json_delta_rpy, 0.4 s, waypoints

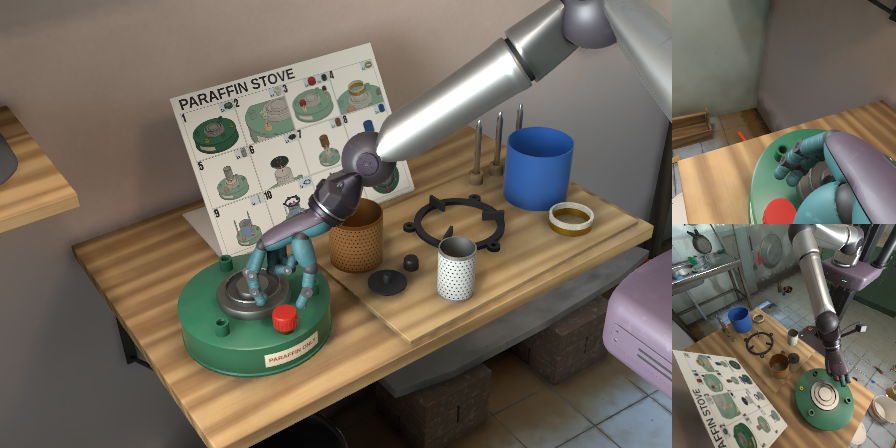R 531 373 125, -30 27 -92, 69 72 -1, 44, tips 15 18 124, 24 76 125, 6 77 125, -10 40 65, -21 40 59. Base. Camera -318 747 868, 73 -40 -56, -51 -86 -4

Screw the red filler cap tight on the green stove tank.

{"arm": {"position": {"x": 4.3, "y": -3.0, "z": -5.5}, "rotation": {"roll": -5.6, "pitch": -7.0, "yaw": 39.7}, "grip": 0.48, "thumb": {"thumb_x": -0.1, "thumb_y": -1.4, "thumb_z": -0.1}, "index": {"index_x": 0.0, "index_y": 1.7, "index_z": 0.0}, "middle": {"middle_x": 0.0, "middle_y": 0.8, "middle_z": 1.0}, "ring": {"ring_x": 0.0, "ring_y": 0.0, "ring_z": 1.2}, "little": {"little_x": 0.0, "little_y": -1.0, "little_z": 1.2}}, "base": {"forward": 0.1, "left": -0.1, "turn_left": 0.0}}
